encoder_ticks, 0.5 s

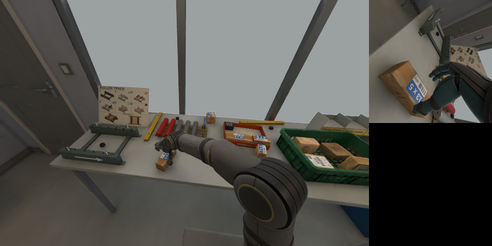R joints -14 15 27 105 -3 21 -38, 446 322 929, 34 -11 -93, 32 95 0, 67, tips 12 0 105, 18 79 105, 3 80 105. Torso joints 456. Base. Camera 26 170 1443, 80 10 -60, 12 -99 0
1890,2214,2361,3238,2010,2285,1620,67,12,0,105,18,79,105,3,80,105,456,0,0,2048

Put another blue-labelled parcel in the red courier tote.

1871,2248,2341,3266,1986,2229,1636,60,13,2,104,18,75,105,3,76,105,456,0,0,2048
